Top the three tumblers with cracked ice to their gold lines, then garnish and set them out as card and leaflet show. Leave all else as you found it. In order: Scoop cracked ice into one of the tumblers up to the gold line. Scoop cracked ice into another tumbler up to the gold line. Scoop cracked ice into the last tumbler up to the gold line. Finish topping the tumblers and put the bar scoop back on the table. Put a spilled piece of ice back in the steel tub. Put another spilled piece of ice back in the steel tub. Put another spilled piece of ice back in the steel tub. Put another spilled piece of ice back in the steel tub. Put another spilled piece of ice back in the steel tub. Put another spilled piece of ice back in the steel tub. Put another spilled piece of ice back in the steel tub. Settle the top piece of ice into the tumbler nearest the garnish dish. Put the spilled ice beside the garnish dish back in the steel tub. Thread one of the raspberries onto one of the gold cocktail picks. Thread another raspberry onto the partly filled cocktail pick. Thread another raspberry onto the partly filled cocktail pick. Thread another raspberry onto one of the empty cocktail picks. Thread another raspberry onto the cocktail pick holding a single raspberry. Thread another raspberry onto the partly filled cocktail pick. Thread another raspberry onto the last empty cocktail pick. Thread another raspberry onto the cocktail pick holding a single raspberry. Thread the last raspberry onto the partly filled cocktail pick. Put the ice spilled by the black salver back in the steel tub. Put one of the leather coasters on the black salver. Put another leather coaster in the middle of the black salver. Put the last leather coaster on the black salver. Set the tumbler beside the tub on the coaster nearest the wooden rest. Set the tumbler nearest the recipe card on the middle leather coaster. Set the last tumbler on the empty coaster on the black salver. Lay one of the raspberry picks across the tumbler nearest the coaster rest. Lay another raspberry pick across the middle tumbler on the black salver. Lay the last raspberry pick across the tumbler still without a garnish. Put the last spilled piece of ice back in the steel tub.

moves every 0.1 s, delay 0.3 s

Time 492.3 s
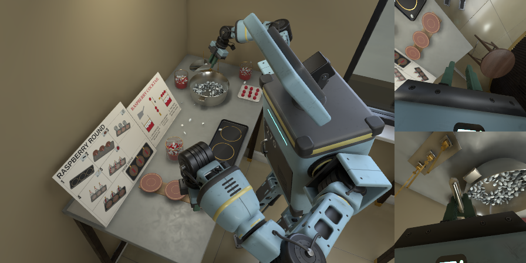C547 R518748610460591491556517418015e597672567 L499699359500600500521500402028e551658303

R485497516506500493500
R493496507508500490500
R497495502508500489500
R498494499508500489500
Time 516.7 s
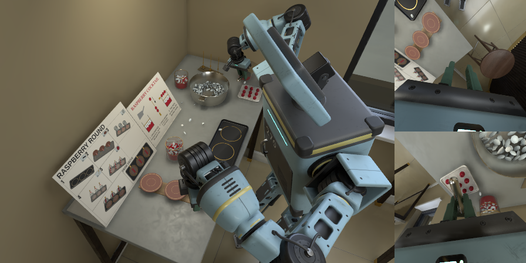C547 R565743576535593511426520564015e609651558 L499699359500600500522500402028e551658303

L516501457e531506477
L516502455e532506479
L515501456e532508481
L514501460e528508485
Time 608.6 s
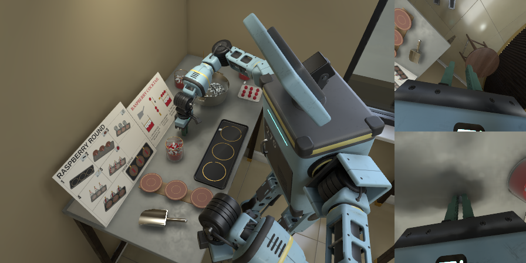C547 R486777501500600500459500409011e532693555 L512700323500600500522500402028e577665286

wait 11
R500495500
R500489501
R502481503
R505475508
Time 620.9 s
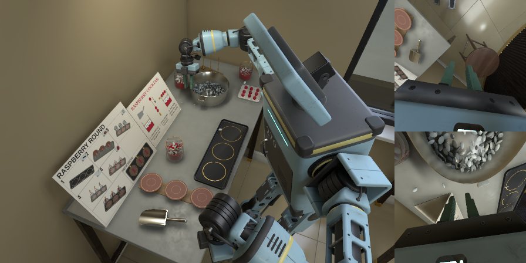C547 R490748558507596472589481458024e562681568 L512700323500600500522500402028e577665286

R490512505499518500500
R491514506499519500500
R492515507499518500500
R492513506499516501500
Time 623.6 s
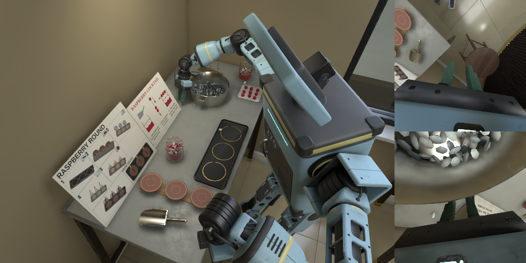C547 R479772559487595470547480414024e554685566 L512700323500600500522500402028e577665286

R500504499
R500504500
R500504500
R500504500
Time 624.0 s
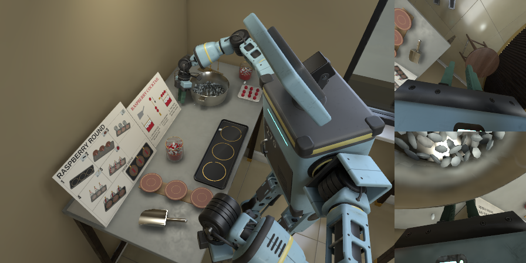C547 R479774559487595470547480414024e553685566 L512700323500600500522500402028e577665286

R500500500
hold
hold
hold
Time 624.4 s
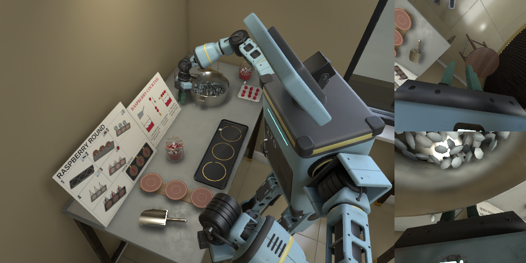C547 R479775559487594470547480414024e553686565 L512700323500600500522500402028e577665286

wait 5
R500500499500500500497
hold
R500500500500500500497
hold
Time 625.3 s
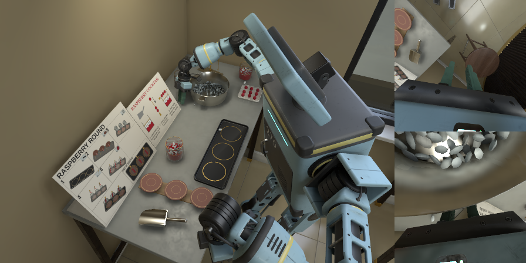C547 R479775559487595470547480414024e553686565 L512700323500600500522500402028e577665286

R500500500500500500497
hold
R500500500500500500497
hold
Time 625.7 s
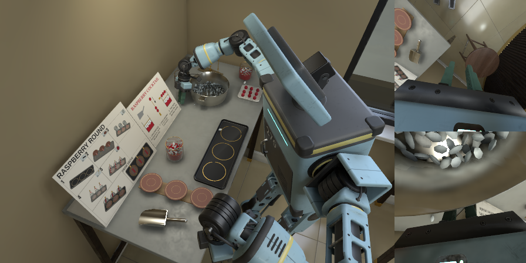C547 R479775558487595470547480414018e553686565 L512700323500600500522500402028e577665286

R500500500500500500497
hold
hold
hold
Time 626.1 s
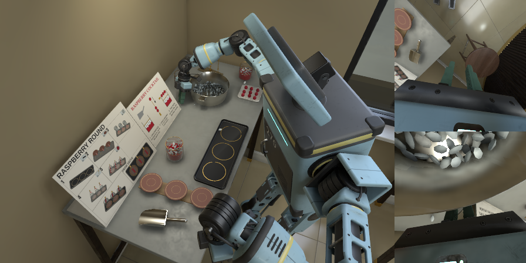C547 R479775558487595470547480414012e553686565 L512700323500600500522500402028e577665286

hold
hold
R500500500500500500503
R500500500500500500503
R500500500500500500503
R500500500500500500497
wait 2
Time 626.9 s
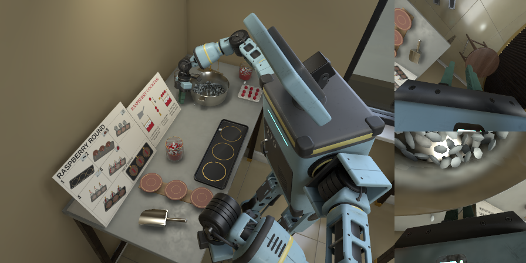C547 R479775558487595470547480414011e553686565 L512700323500600500522500402028e577665286

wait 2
R500497501
R501492503
R502486504
R503480506
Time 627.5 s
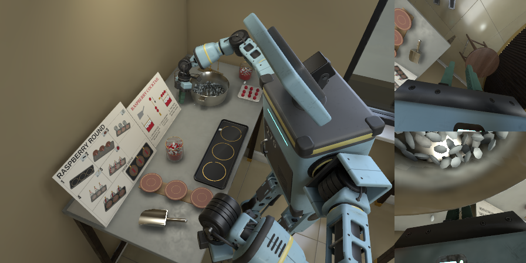C547 R479775558487595470547480414007e553686565 L512700323500600500522500402028e577665286

R504475507
R506472507501499499500
R512467505504498498500
R519466506507496496500
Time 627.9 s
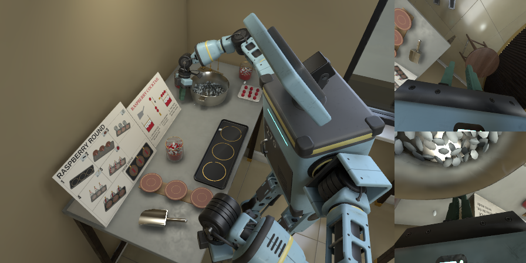C547 R480769560487595470547480414007e556684566 L512700323500600500522500402028e577665286

R528471510510495495500
R536479514512494494500
R541492518512493495500e531489502
R542504520511494496500e530491501
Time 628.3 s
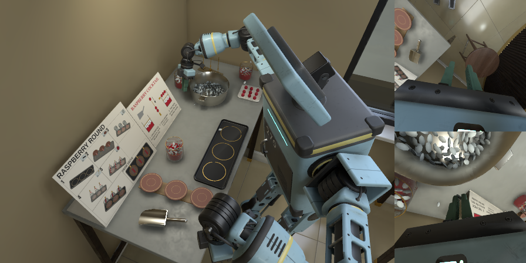C547 R485755563490597476549483415007e563680568 L512700323500600500522500402028e577665286

R535514515509495497500e524493500
R525519508507497499500
R514525503504498499500
R505526501
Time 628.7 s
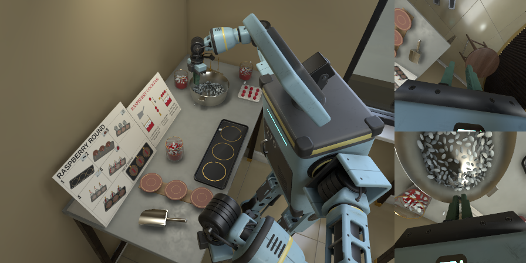C547 R502750571499600493556495417007e577675569 L512700323500600500522500402028e577665286

R501521500
R500513501
R500506500
hold
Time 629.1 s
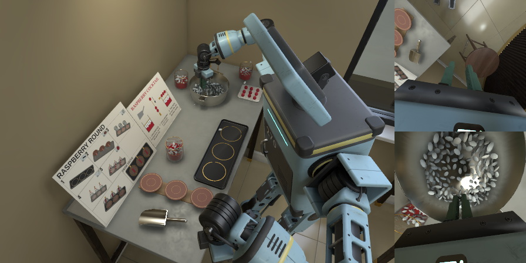C547 R509760573500600500559500419007e579674569 L512700323500600500522500402028e577665286

hold
hold
hold
hold
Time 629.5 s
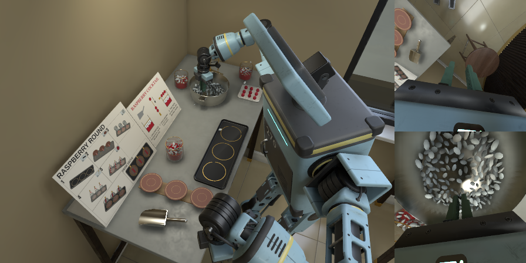C547 R509764573500600500559500419007e578674569 L512700323500600500522500402028e577665286

R500500500500500500517
hold
hold
hold
hold
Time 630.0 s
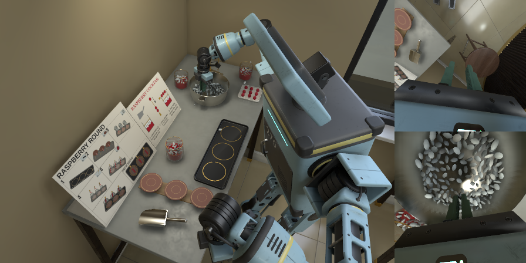C547 R509764573500600500559500419010e578674569 L512700323500600500522500402028e577665286

hold
hold
hold
R500492500
